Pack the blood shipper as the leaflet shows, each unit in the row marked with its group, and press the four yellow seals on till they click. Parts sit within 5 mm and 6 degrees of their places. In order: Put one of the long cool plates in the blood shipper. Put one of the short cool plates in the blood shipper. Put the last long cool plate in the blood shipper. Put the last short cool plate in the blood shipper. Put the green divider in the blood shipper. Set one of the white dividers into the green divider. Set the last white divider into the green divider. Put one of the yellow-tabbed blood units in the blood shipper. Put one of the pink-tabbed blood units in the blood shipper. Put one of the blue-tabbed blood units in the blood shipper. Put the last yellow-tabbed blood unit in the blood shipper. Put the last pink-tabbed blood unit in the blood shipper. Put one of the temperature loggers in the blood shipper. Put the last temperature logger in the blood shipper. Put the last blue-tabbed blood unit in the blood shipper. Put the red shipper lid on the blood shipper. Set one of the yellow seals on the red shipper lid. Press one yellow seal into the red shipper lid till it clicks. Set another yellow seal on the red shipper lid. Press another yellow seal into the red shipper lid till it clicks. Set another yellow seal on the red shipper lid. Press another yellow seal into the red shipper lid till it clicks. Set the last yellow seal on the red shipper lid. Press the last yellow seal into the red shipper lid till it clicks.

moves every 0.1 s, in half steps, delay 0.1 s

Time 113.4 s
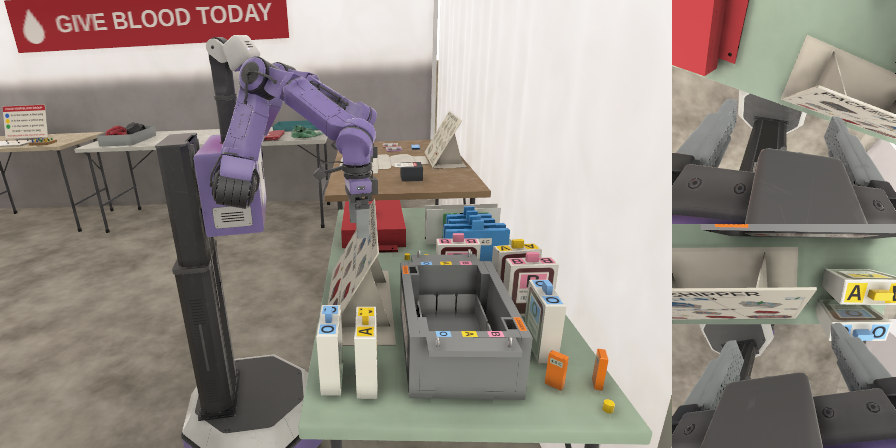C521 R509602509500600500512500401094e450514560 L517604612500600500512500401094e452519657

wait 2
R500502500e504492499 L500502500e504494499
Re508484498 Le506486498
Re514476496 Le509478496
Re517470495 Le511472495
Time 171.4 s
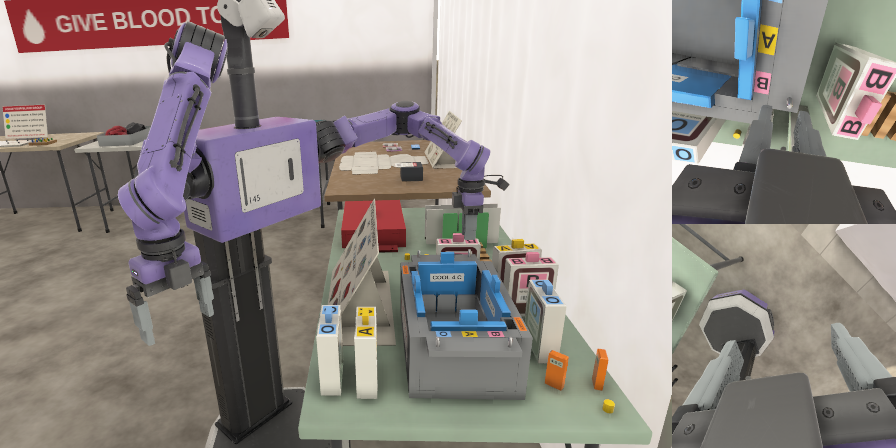C521 R431602411500600500431500428094e436497478 L586624547500600499507501600025e547557623

L532512637
L533512638
L533512638e435566552
L534514640502498499500e438554543
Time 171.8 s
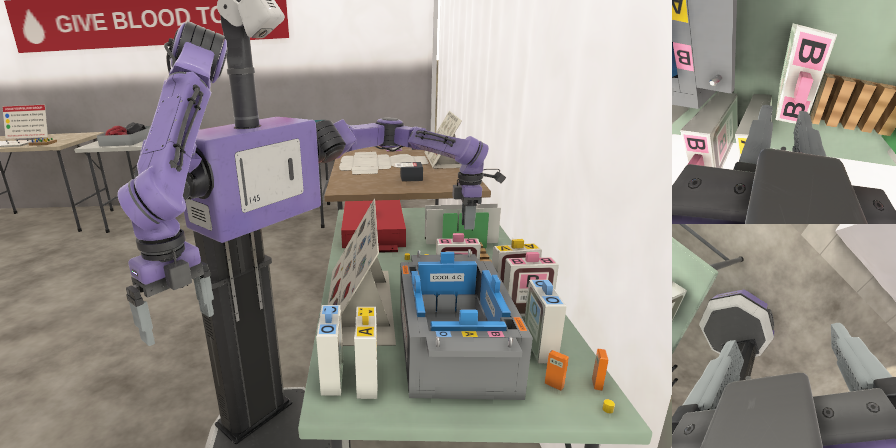C521 R431602411500600500431500428094e436497478 L591626567500600499507501600025e538567633

L533512638e444544534
L533512638e453536525
L533512638501500502500e461536516
L535512638
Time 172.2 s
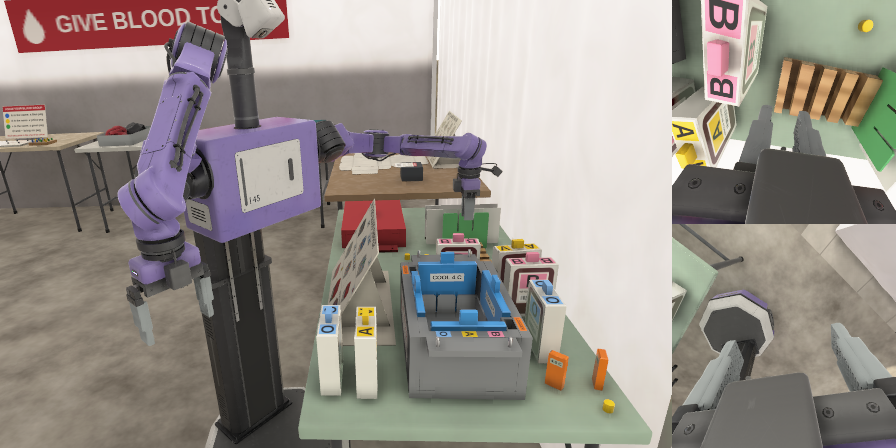C521 R431602411500600500431500428094e436498478 L597628591501600500506500600025e528576640

L535512638
L534514636
L534516634
L532520628
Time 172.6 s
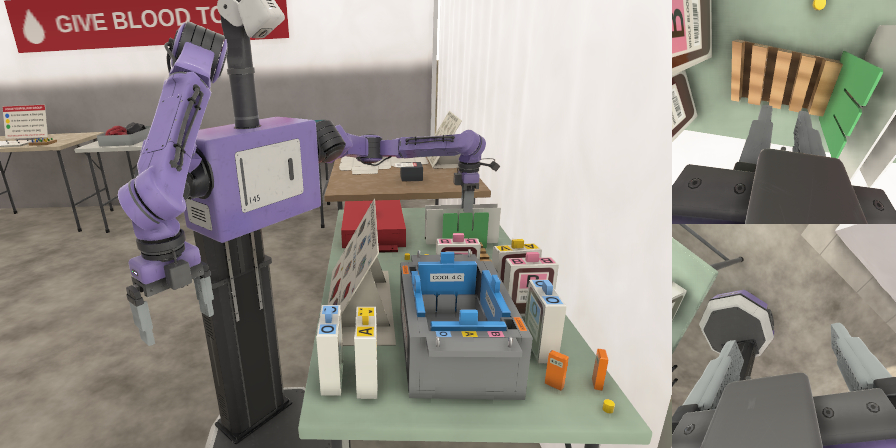C521 R431602411500600500431500428094e436497478 L604630618500600499506501600025e523581641

L529524612e510506493
L522532585e512508490
L515532554
L508520527
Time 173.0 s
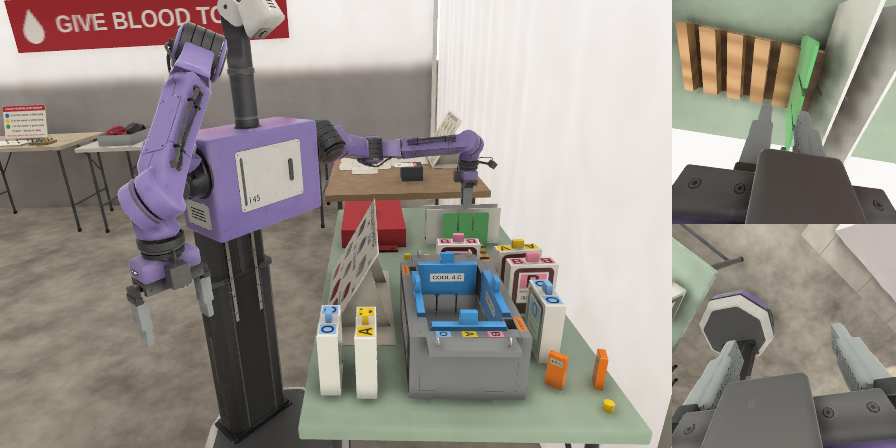C521 R431602411500600500431500428094e436497478 L608634635500600499506501600025e525582640

hold
hold
hold
hold
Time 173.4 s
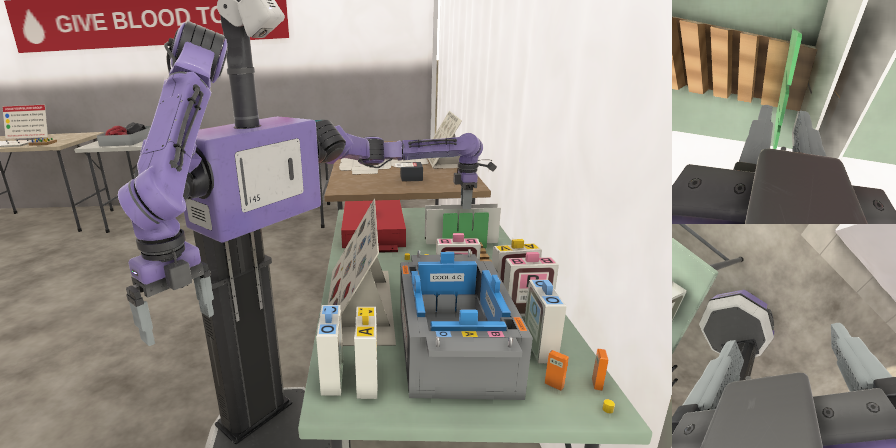C521 R431602411500600500431500428094e436497478 L609637638500600500506500600025e525582640

hold
L501500497
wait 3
L503524501
L504546501
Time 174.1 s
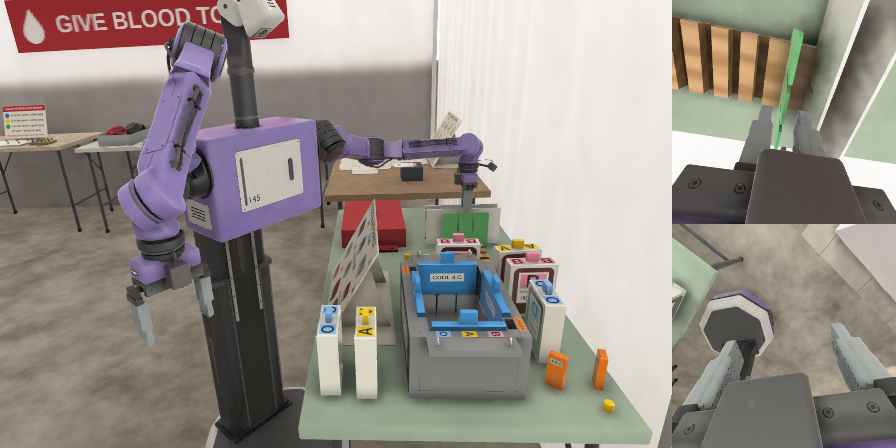C521 R431602411500600500431500428094e436497478 L609637638500600500506500600025e525582640

L503558501
L503550501
L500534500
hold
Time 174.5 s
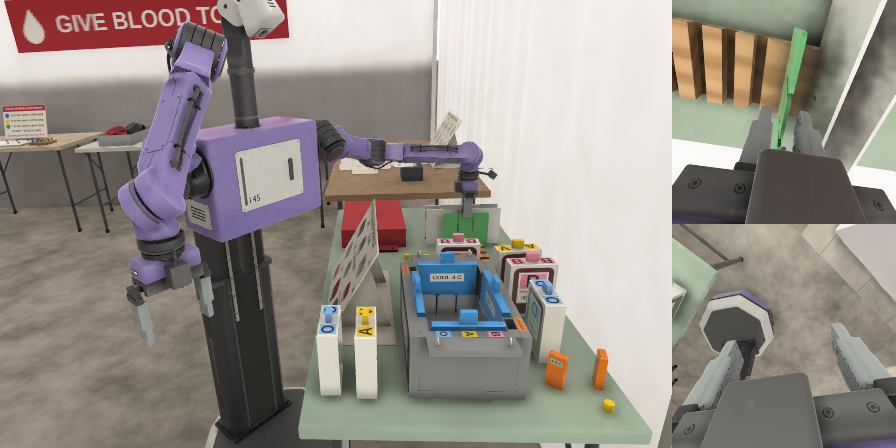C521 R431602411500600500431500428094e436497478 L610645638500600500506500600025e526582639

hold
L500500500
hold
L500502500500500500474
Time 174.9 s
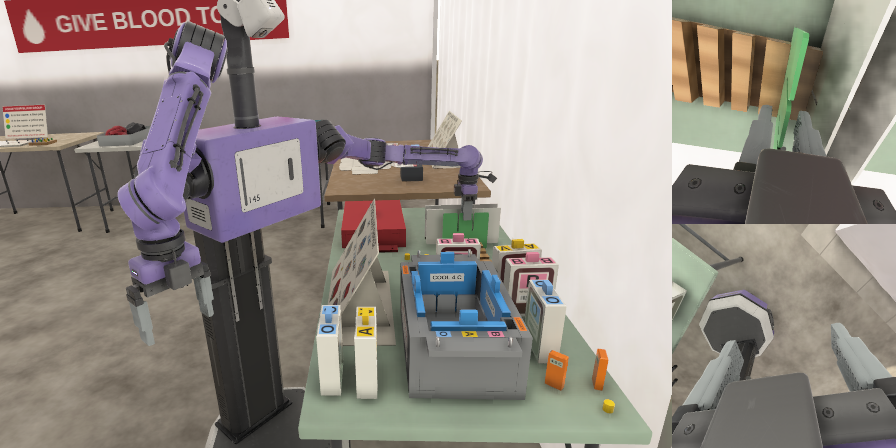C521 R431602411500600500431500428094e436497478 L610647638500600500506500600025e526583639

hold
hold
hold
hold
hold
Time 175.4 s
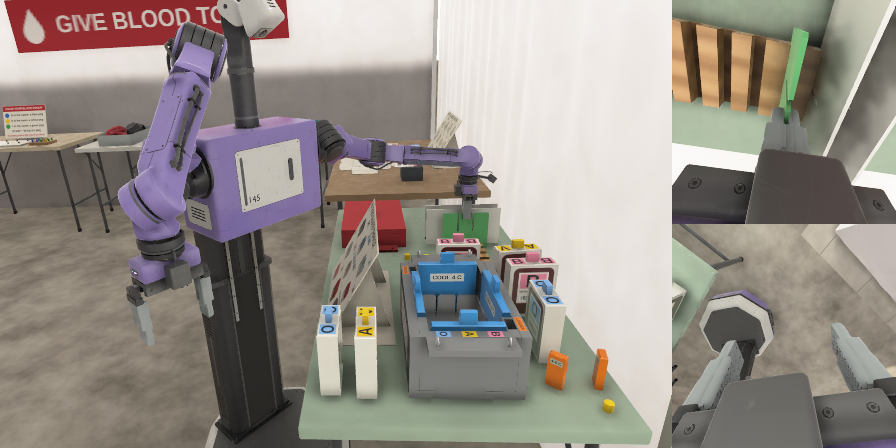C521 R431602411500600500431500428094e436497478 L610648638500600500506500600003e526583639

L500488500
L500472500
L500444500e497494505
L500418500e495492506
L500392500e499488504
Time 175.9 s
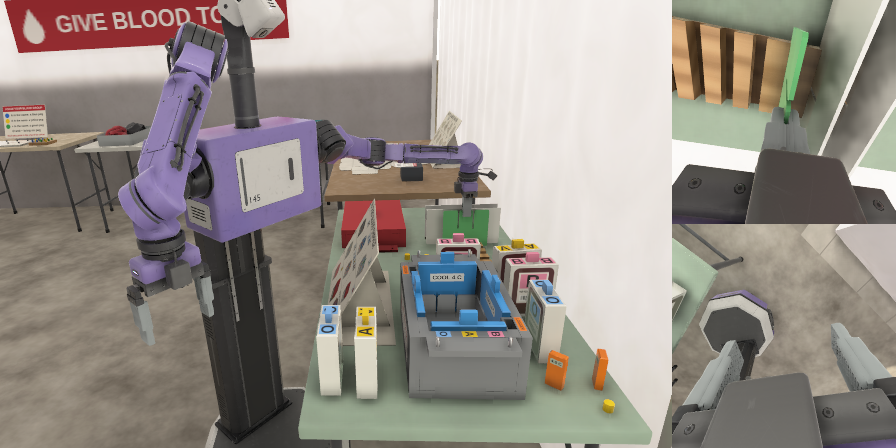C521 R431602411500600500431500428094e436497478 L610644638500600500506500600003e526582639

L498376501
L497372499
L498376494
L492394475
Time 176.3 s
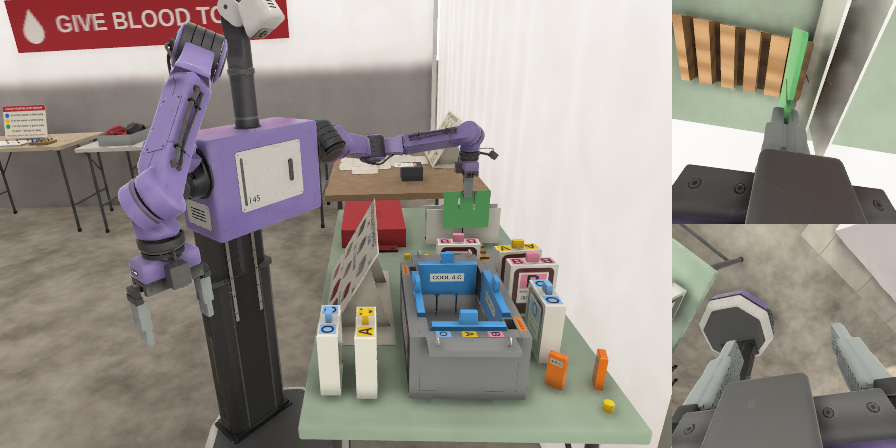C521 R431602411500600500431500428094e436497478 L610624639500600500506500600003e526579640

L485412452
L477434419
L469448394
L463464375
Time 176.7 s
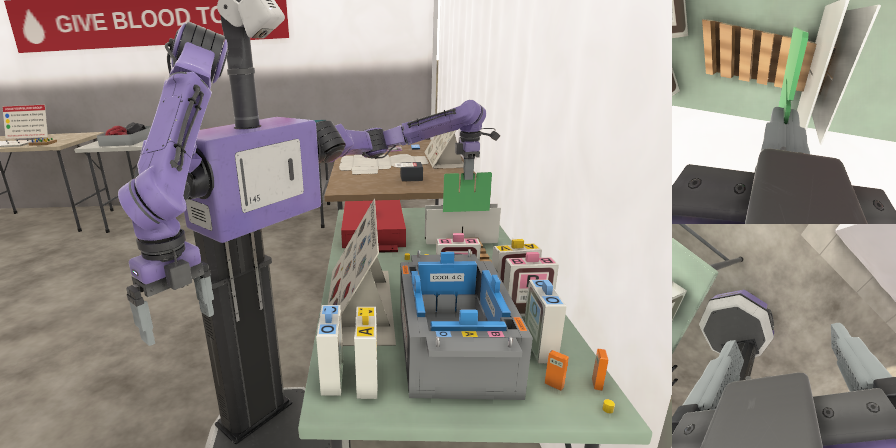C521 R431602411500600500431500428094e436498478 L608608632501600500506500600003e527575641

L459474368
L458482364
L459486364
L459488364
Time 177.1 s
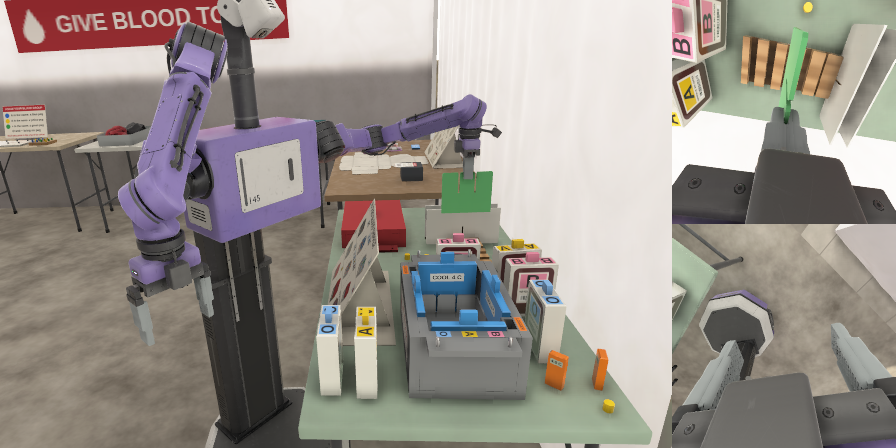C521 R431602411500600500431500428094e436498478 L601602610501600500506500600003e527572641

L459488362
L457488363
L457488363
L458488364500502500500
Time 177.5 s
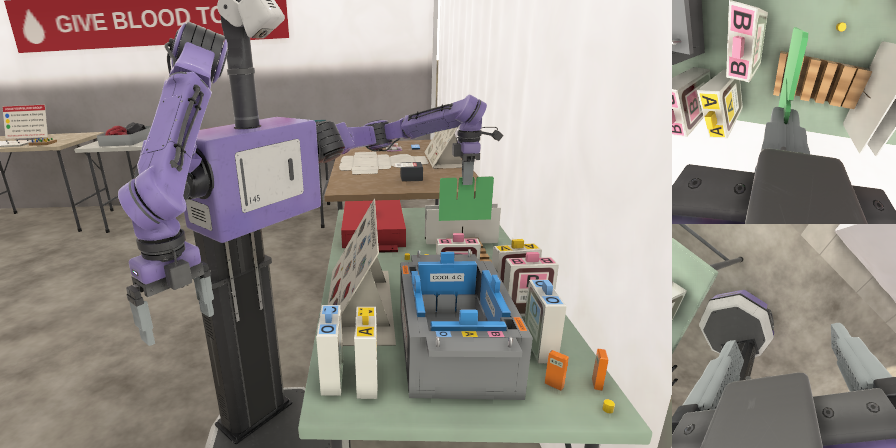C521 R431602411500600500431500428094e436497478 L594600587500600500506500600003e532568639

L458488364
L459488364
L459486364
L459486364498500501500
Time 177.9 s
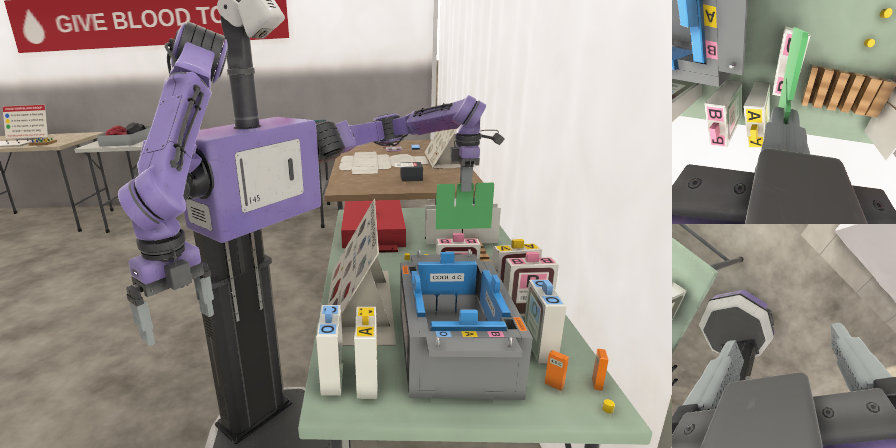C521 R431602411500600500431500428094e436497478 L587598561501600501507499600003e543559628

L458488364
L458488364
L458488364
L459486364
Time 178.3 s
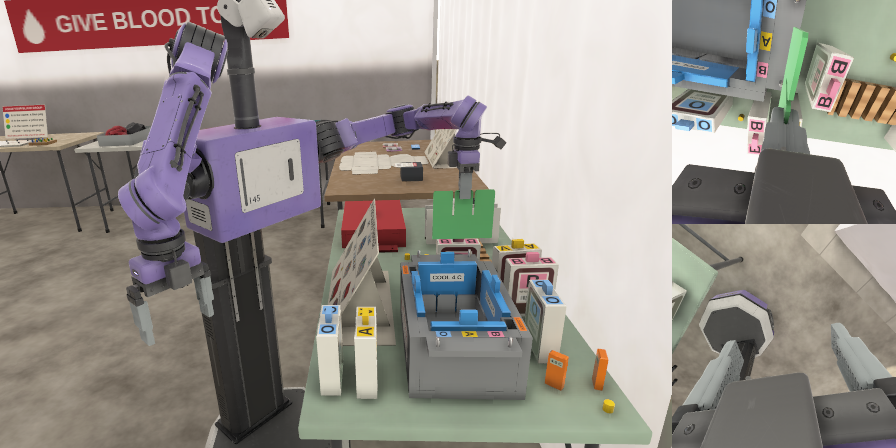C521 R431602411500600500431500428094e436497478 L580596541500600501507499600003e550553618

L459488364
L459488364
L459490364
L461494370e514474383
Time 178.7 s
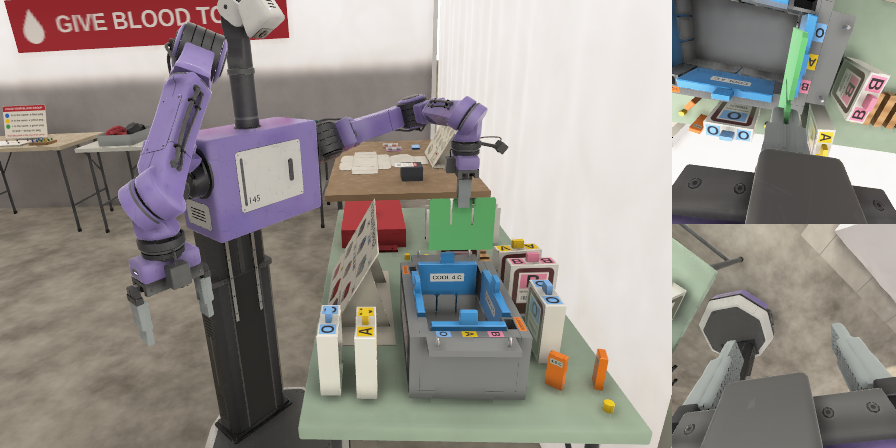C521 R431602411500600500431500428094e436497478 L573594515500600501507499600003e557543595

L464500379
L470512403
L478522429
L488520462
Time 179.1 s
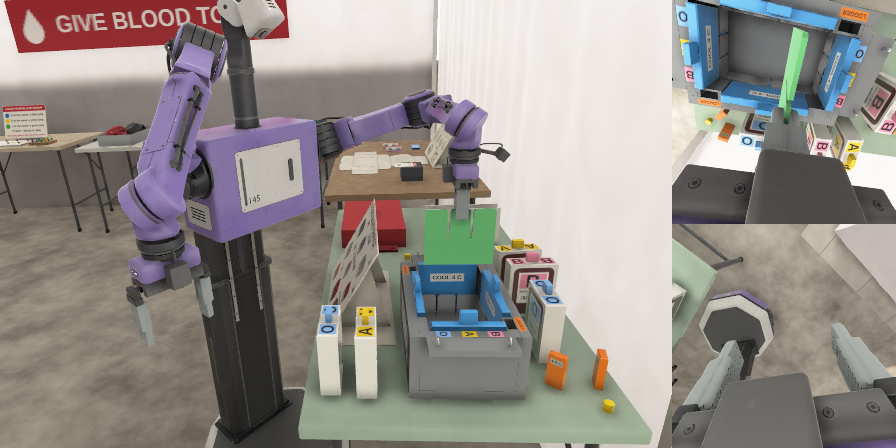C521 R431602410500600500431500428094e436497478 L567594497500600501507499600003e558541581

L497512484
hold
L500500500
hold
